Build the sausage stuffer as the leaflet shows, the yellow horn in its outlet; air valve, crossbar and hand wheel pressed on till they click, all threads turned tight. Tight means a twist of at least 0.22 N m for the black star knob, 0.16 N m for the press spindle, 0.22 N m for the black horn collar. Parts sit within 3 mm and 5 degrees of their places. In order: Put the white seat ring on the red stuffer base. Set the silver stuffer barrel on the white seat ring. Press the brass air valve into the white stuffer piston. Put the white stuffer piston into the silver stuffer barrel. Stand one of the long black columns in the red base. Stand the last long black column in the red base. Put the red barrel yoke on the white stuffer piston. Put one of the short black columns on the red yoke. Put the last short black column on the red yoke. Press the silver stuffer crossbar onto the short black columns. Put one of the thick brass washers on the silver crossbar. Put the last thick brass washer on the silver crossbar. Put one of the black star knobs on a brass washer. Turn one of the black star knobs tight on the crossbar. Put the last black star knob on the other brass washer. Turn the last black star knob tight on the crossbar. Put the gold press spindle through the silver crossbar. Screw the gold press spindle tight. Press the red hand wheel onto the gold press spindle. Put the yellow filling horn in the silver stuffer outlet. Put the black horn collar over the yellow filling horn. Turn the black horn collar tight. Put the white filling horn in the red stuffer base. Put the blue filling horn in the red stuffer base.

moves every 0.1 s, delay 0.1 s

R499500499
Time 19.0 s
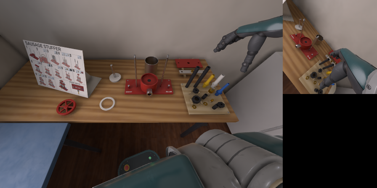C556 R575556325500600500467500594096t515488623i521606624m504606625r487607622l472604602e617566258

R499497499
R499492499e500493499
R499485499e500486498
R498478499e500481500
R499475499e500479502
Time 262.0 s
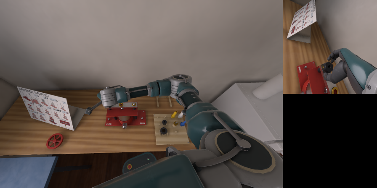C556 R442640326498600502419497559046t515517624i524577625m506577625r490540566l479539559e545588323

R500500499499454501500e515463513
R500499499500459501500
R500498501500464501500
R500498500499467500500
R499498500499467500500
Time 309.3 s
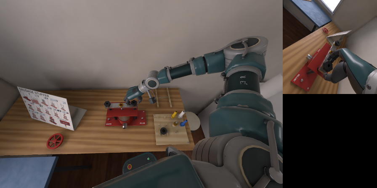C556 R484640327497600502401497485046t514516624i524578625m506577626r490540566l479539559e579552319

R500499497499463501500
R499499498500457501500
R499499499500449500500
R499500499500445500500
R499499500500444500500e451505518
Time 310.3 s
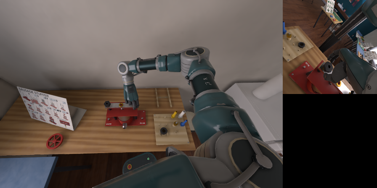C556 R485640326495600494538496408046t514516624i524578625m506577626r490540566l479539559e546564330

R499500501501460499500m500495500
R500500500501475499500t500505500i500495500m500495500
R500500499501489499500t500504500i500495500m500495500
Rt500504500m500495500
R499499499501501500500t500504500i500495500m500499500
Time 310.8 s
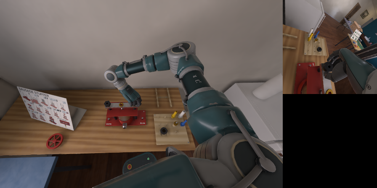C556 R485640327498600493584498446035t515522624i524572625m506571626r490540566l479539559e536561331

R499499499501511500500t500499500i500495500
R500500499500524500500i500498500e509501500
R500501498500538500500t500505499m500494498
R500501497500549500500t501511498i499497499m500493498r500500498l500500498
R500501497500555500500t501516497i498494498m500490497r500500497e540507494
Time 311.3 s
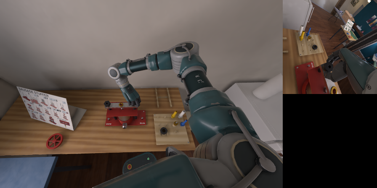C556 R485639327497600495562497422032t515522624i524568626m506571626r490540566l479539559e540561331

R500501497500556500500l501500497
R499501497500556500500r500500497e546502489
R499501497500556501500i499494499r500500497l501501497
R499501498501556500500
R498502498501556500500r500500497l500500498e545494481
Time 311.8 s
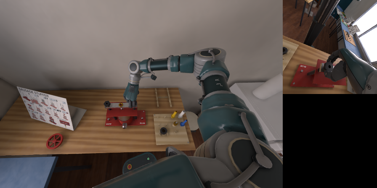C556 R485640326495600498463496407029t516525624i524567625m507569625r490540562l479539556e563564326

R498502499501549500500r500500497l500500498
R499501499500541501500
R499502500501536500500e516483492
R499502501501532500500t500514497r500501498l500501498
R499502501501528500500
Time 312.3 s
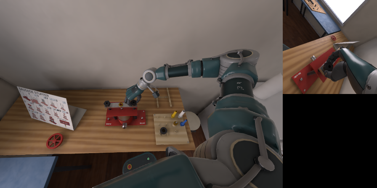C556 R484639326496600501404497474028t516525624i524567625m507569625r491540558l479540553e580556319

R499502501501525500500e502488499
R499502500501523499500t498514497r499502499l500501499
R499502500501523499500
R499502500501527499500
R499502501502532499500
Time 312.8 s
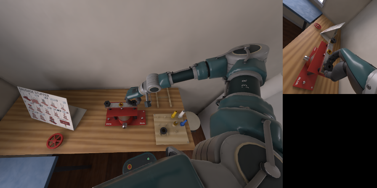C556 R484639326497600501401497515028t515524625i524566625m507568625r490542556l478542551e583556317

R499502501502536499500
R499502501502542499500
R499502502501550499500e477530508
R499501502501555499500
R499501501502556498500e453532515
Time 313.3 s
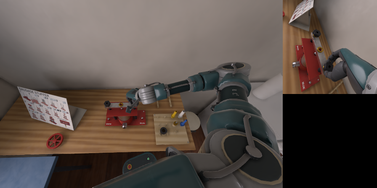C556 R483639327500600501437499577028t514524625i524566625m507569625r490542556l478542551e579572317

R500501501502551498500t501515496i500496499r500501500
R500500500502542498500t502514496m499493498e460524507
R500500499501527498500t501507499i500499500m500497499
R500500499501512498500t501500500i499500500m501500500r500499500
Rt500499500i499501500m500501500
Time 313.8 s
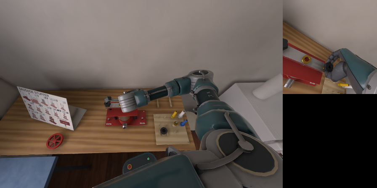C556 R484640327502600500513500599029t514524624i524566625m506569625r490543556l478542551e560585321

Rt500499500i500502500m500502500
R500500498500500500500t500498500i500503500m500502500
Rt500497500i500504500m500503500
Rt501493500i500509500m500507500r500499502l500499501
Rt501495500r500499506l500498505
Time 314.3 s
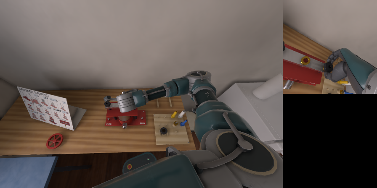C556 R484640327503600500516500599035t514521624i524569625m507572626r490542556l478542551e559586321

Rt501497500l500499504
Rl500500505
R499500499500496500500r500500502l501499504
R500500499500484500500r500500502l501499504
R500500499500471500500r500500502e527480498
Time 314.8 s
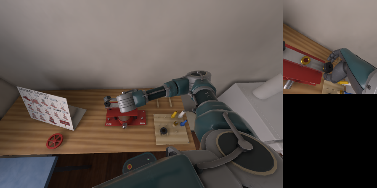C556 R484640327503600500511500599047t515516624i524577625m507578626r490540563l478540557e562584321

R500500498500459500500r500500502
R500500498500450500500r500500502l500500501
R501500498500447500500e546469485
R501499498500448501500
R500499498499453501500
